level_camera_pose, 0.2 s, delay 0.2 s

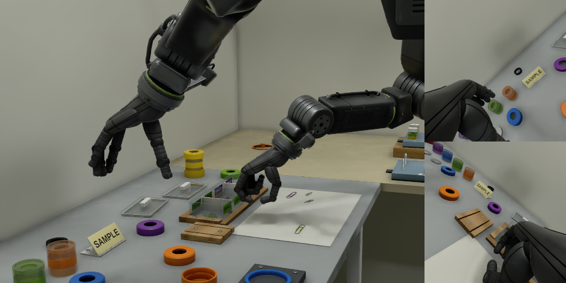R 77 347 1080, -7 98 -18, -99 -4 14, 5, tips 15 26 90, 15 52 92, 5 36 61, -9 35 53, -19 34 47. L -116 203 812, 0 100 0, 92 0 -39, 81, tips 13 10 103, 18 -89 104, 3 -90 105, -11 -90 102, -24 -88 86. Camera 385, -1 20 98, 100 3 0
R519587520493598482401496514005t500500500i500500500m500500500r500500500l500500500 L471551453500600500592500461081t500500500i500500500m500500500r500500500l500500500

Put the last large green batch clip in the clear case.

R538594511489598485409496541005i500500499m500500502r500500501l501500501
